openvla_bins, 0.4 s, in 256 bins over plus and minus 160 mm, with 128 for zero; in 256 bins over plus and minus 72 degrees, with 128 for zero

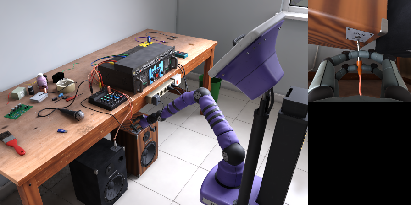R -148 164 2011, -78 31 55, -29 59 -75, 0, tips 18 -6 129, 18 4 130, -18 11 130, -18 -12 130. Camera 1613, -1 -86 -51

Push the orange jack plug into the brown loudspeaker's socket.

129 130 130 128 128 128 0 128 128 128 128 128 128 128 128 128 128 128 128
